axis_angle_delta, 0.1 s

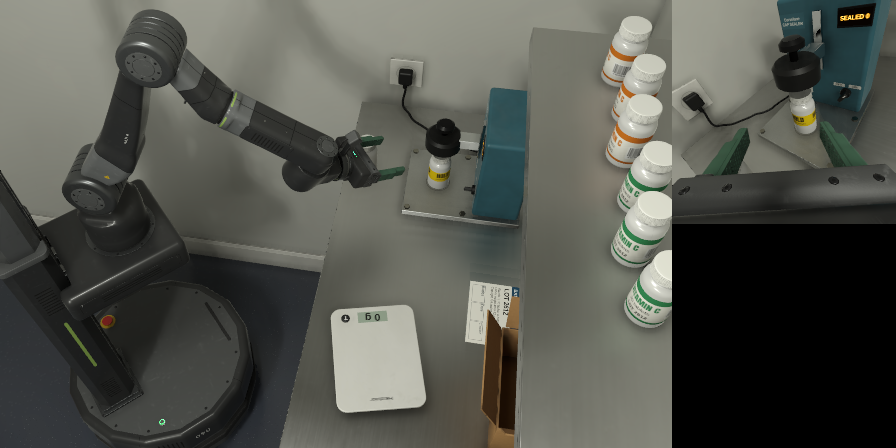R 615 -317 150, 92 -4 -38, -10 -99 -14, 81. Camera -26 -1118 1278, 32 51 -80, 83 -56 -3

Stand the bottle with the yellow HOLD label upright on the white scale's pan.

position: 3.2 -2.0 -3.3; rotation: -0.86 0.39 -0.33 6.0; gripper: 7.8
